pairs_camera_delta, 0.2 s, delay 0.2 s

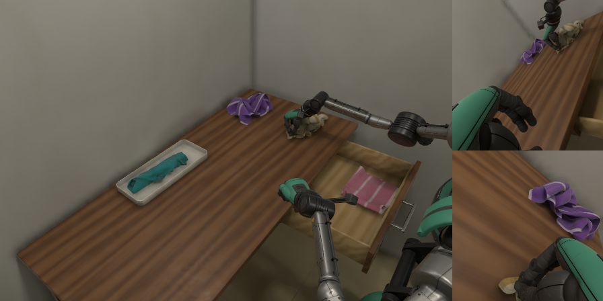R 285 -76 1546, 5 78 62, -73 -40 56, 0, tips 13 42 125, 22 45 124, 6 51 125, -10 43 56, -22 42 51. L 204 154 1049, -3 56 83, 17 82 -54, 26, tips 15 -26 125, 24 -67 125, 6 -67 125, -10 -40 66, -21 -39 60. Base. Camera 1708, -4 -78 -62

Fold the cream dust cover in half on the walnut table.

R: position x=+1 y=+2 z=+1 rotation rx=-0.1 ry=+0.1 rz=-0.2 thumb thumb_x=+5 thumb_y=+30 thumb_z=-14 index index_x=-3 index_y=-9 index_z=-4 middle middle_x=-1 middle_y=-14 middle_z=-8 ring ring_x=+0 ring_y=+0 ring_z=+0 little little_x=+0 little_y=+0 little_z=+0 | L: position x=+0 y=+0 z=+1 rotation rx=-0.1 ry=+0.0 rz=+0.0 grip=-1 thumb thumb_x=+0 thumb_y=+1 thumb_z=+0 index index_x=+0 index_y=+0 index_z=+0 middle middle_x=+0 middle_y=+0 middle_z=+0 ring ring_x=+0 ring_y=+0 ring_z=+0 little little_x=+0 little_y=+0 little_z=+0
